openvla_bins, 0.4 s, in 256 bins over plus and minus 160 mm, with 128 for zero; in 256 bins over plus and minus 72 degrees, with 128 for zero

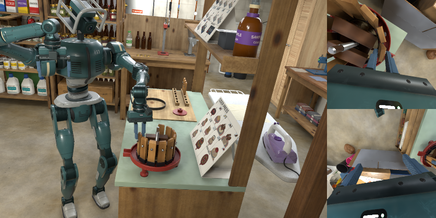R -493 -158 1196, -10 91 41, 94 -5 34, 110. L -111 128 1238, -2 98 19, -95 4 -32, 22. Base. Camera 798, 9 -91 -41

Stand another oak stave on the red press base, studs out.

128 128 128 128 128 128 255 129 120 125 128 128 128 56 128 128 128
